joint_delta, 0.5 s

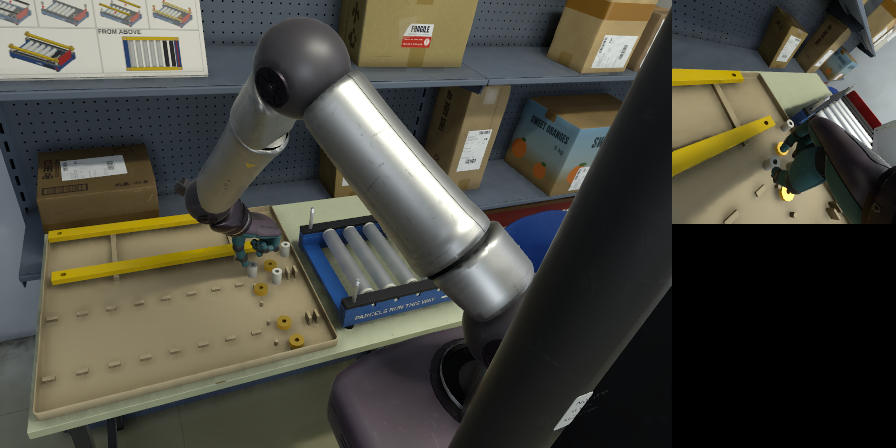R joints -38 56 -11 89 137 -45 -55, 562 147 56, 1 -3 -100, 50 -87 3, 14, tips 15 27 124, 15 67 125, 7 43 74, -9 40 66, -21 39 60. Torso joints 664. Base. Camera -157 358 710, 71 -38 -59, -39 -91 13

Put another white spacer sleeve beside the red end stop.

R500522499495494512515499t500500500i500500500m500499500r500500500l500500500
